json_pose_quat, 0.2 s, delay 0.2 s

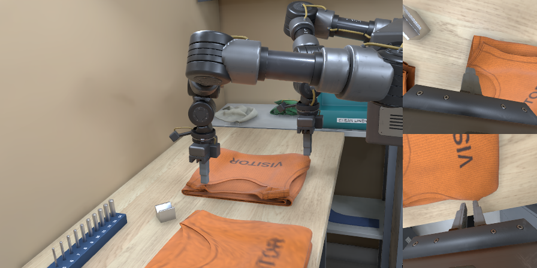R 336 14 984, 0 0 -100, 20 -98 0, 15. L 552 276 959, 5 1 -100, 20 -98 0, 0. Base. Camera -75 1183 1470, 54 -78 -32, -84 -54 -8
{"right": {"position": [0.336, 0.014, 0.984], "rotation": [0.002, -0.995, -0.099, 0.000], "gripper": 0.015}, "left": {"position": [0.552, 0.276, 0.959], "rotation": [0.002, -0.995, -0.101, -0.025], "gripper": 0.000}, "base": [0.000, 0.000, 0.000]}

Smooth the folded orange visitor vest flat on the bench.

{"left": {"position": [0.553, 0.278, 0.934], "rotation": [0.002, -0.995, -0.101, -0.026]}}
